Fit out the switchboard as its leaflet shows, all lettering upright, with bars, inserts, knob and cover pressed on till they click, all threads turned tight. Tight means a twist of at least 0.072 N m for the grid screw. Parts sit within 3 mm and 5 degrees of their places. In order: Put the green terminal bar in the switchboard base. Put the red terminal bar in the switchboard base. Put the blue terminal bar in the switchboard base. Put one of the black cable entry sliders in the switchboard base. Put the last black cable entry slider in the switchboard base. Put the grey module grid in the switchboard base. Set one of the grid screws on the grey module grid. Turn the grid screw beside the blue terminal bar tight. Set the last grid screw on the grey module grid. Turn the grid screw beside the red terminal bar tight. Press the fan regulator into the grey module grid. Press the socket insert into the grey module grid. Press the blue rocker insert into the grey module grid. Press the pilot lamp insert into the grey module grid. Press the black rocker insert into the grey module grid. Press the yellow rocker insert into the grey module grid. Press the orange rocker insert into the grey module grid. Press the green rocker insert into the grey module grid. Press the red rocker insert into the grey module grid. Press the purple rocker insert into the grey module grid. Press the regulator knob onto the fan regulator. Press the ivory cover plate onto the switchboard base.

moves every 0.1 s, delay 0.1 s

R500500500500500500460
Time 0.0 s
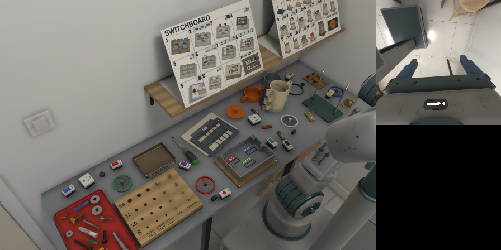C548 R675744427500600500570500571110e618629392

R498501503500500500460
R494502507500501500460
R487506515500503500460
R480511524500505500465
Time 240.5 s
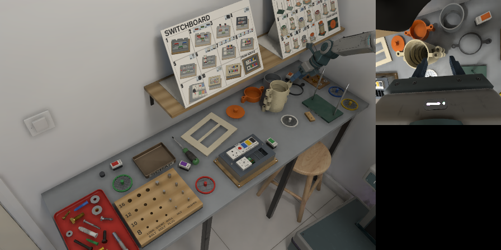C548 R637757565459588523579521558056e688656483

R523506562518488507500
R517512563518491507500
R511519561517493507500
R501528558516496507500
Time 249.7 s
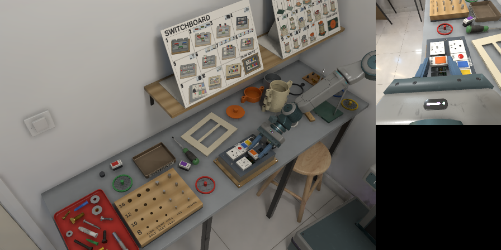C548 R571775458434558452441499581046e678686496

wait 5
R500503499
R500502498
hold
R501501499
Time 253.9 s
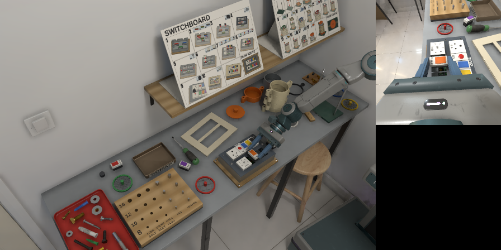C548 R571775458435559452441500581046e677686496

R501502500
hold
R501502501
hold
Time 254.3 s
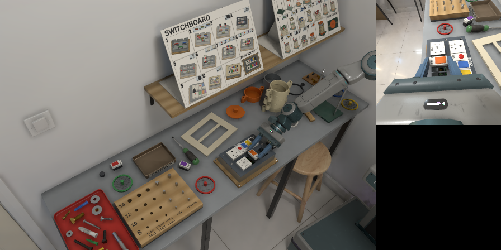C548 R571775458434559452441500581046e678686496

R500502502
hold
R499501502
hold
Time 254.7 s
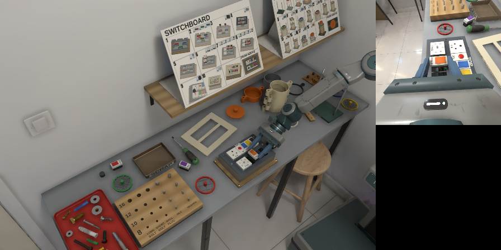C548 R571775458435558452441501581046e678686496

R498501501
hold
R499502500
hold
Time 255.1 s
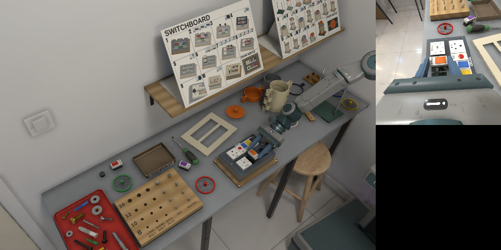C548 R571775458435559452441501581046e677686496

R500503500
R500504500
hold
hold
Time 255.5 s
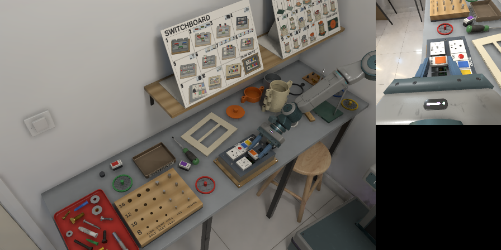C548 R571775458435558452441500581046e678686496

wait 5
R499503500501500499500
R498502500501500498500
R498501500
R498500500
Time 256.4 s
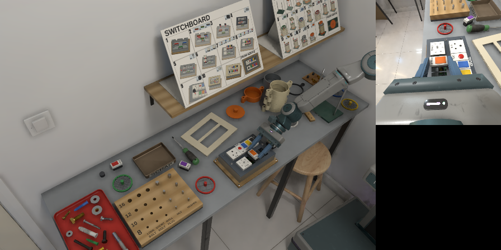C548 R571775458435559452441501581046e677686496

R499499500
R499500500
R499501500
R500504500
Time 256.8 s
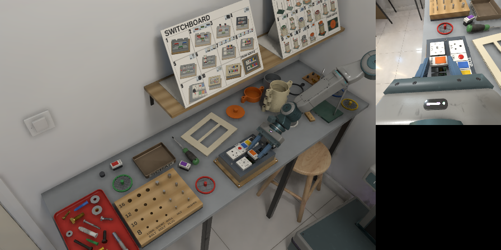C548 R571775458436560452441501581046e677685495

R500505500
R500507500
R500508500
hold
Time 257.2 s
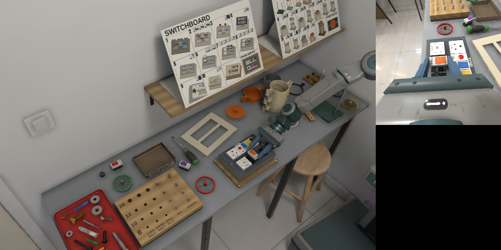C548 R571775458435559452441500581046e677686495

R499509500
R499510500
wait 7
R499507499
R500504498
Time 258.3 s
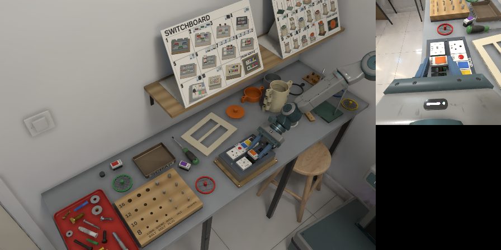C548 R571775458435558452441500581046e677687496

hold
R501503499
R502503500
hold
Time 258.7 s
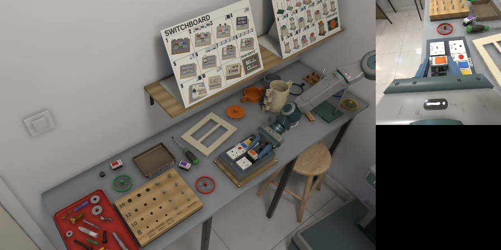C548 R571775458435559453441500581046e677686495

R501503501
R500503502
R499503502
hold
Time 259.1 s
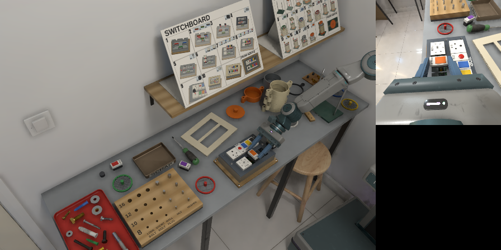C548 R571775458435559452441501581046e677686495

R498503501
R497503501
R497503500
R497503500
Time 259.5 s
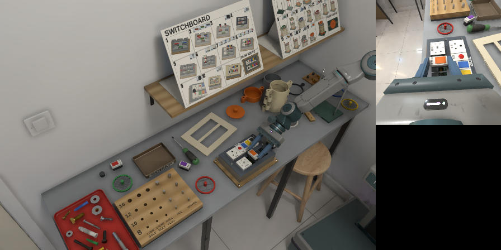C548 R571775458436560452441501581046e677685495

R497503499
R498503499
R499503499
R500503499
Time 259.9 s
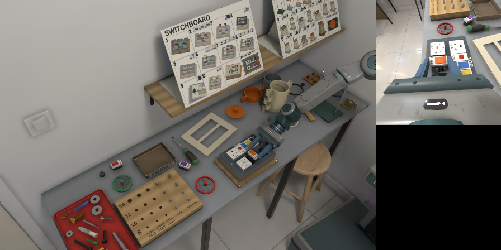C548 R571775458436560452441501581046e677685495

R500504500
R500504501
R500505501
R500506501
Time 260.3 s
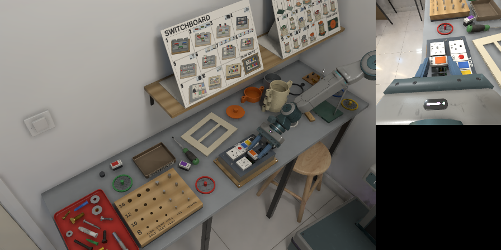C548 R571775458435559452441501581046e677686495

hold
hold
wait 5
R499504501
R498503502
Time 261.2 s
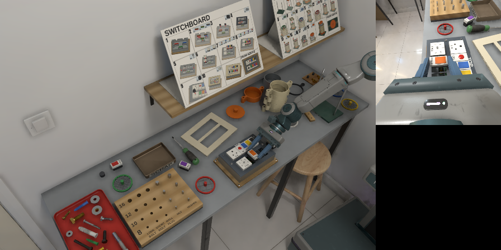C548 R571775458435559452441501581046e677686496

R497502501
hold
R498502500
R499502499
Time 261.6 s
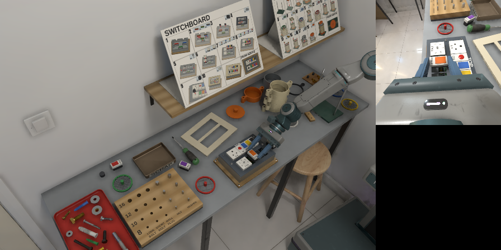C548 R570775458436560452441501581046e676685495

hold
R500502499
R501502500
R502502500
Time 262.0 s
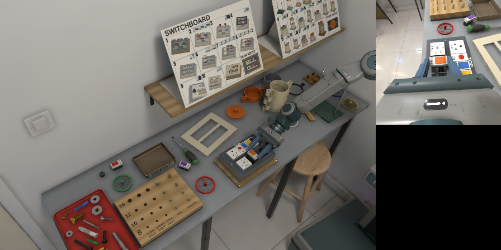C548 R570775458436560452441501581046e677685495

R502502501
R502502502
R500502502
R500502503
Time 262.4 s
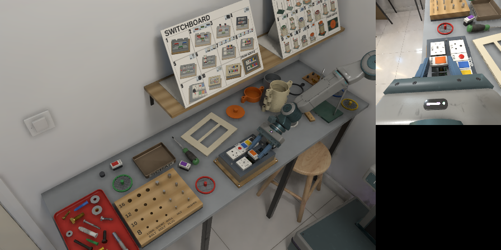C548 R571775458435559452441501581046e677686495

R499502503
R498502502e496497497
R497502502
R496502501
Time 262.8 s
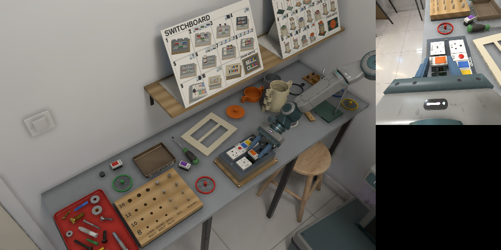C548 R571775458436559452441501581046e677685495

R497503500
R498503500
R499504501
R499505501
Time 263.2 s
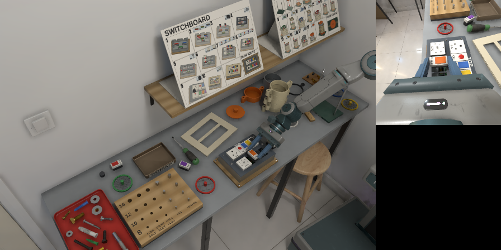C548 R571775458436560452441501581046e676685495

hold
hold
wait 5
R499503501
R499500501
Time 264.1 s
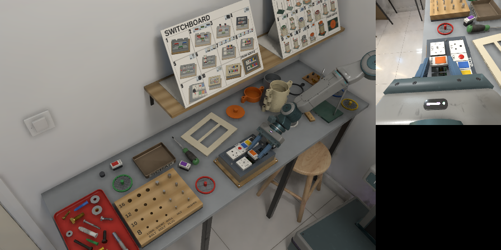C548 R571775458435559452441501581046e676685495

R499498501
R499496501
hold
hold
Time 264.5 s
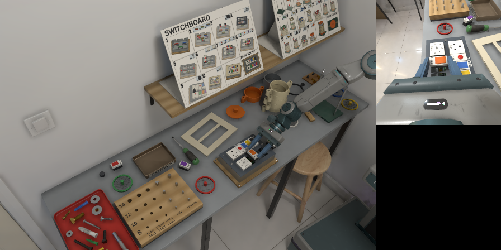C548 R570774458435560452441501581046e676684494

R500501499
R500503500
R500504500
R500505500
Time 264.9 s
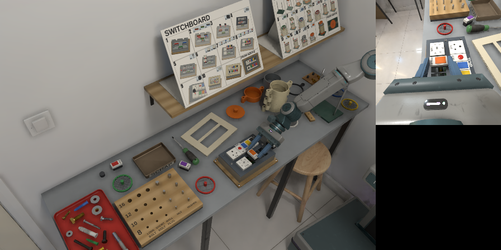C548 R570774458436560452441501581046e676684494

hold
R500504500
R500505500
R500506500
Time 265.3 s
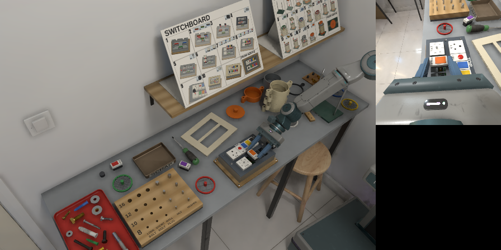C548 R570775458435559452441500581046e676685495

hold
hold
R500504500
R500502500
R500499500
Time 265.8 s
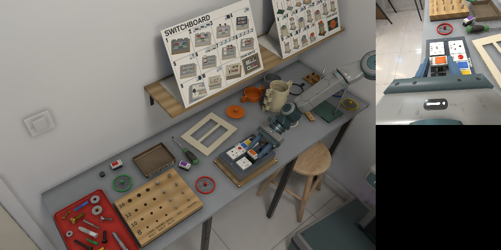C548 R570775458435559452441500581046e677685495

R501498500
R503496500500500499500
R505496501501500499500
R506497502502500498500
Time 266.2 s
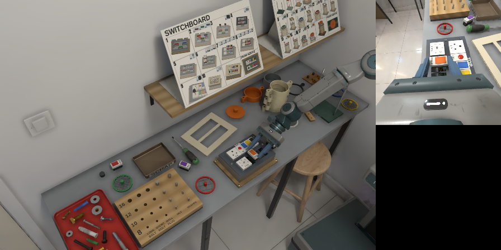C548 R571774458436560452441501581046e677684494

R506498502
R504499500
R502499500500500499500
hold
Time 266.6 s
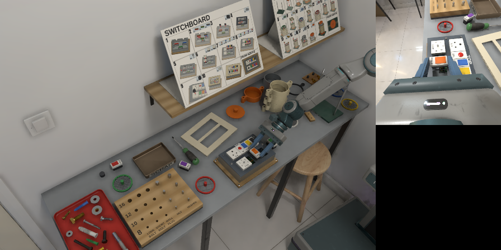C548 R573773459437562454441501581046e677681493

hold
hold
hold
hold
R500503500
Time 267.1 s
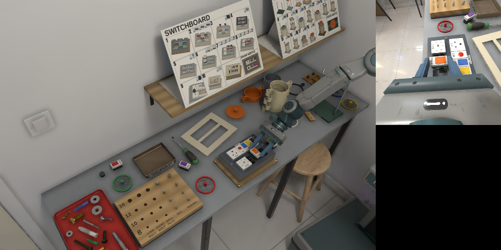C548 R573773459437562454441501581046e677680493

R500506501
R500507501
R500506500
hold
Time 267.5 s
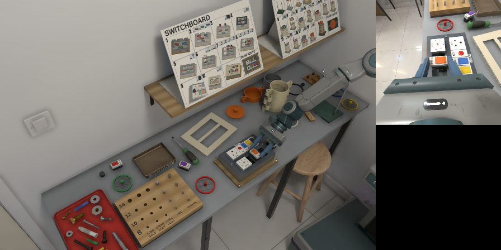C548 R573775459437562453441501581046e677681494

hold
R500500500
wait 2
R500502500
R500505500
R500508500
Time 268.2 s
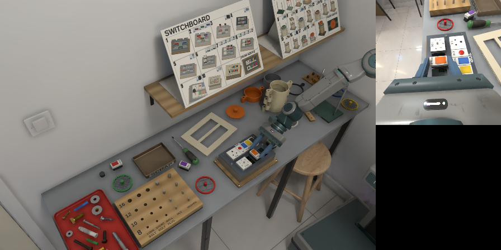C548 R573776459437562454441501581046e677682494

R500510500
R500510500
R500509500
R500508500
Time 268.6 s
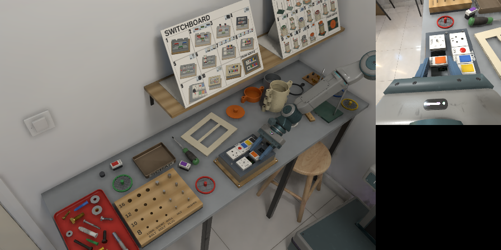C548 R573779459437562453441501581046e676686495

R500510500
R500511500
R500509500
R500506500
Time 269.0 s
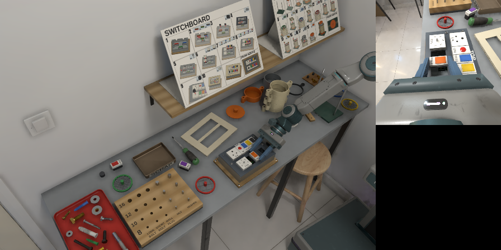C548 R573780459436561453441501581046e677687496

R500503500
R500502500
R500501500501500499510
R500501500500500500506
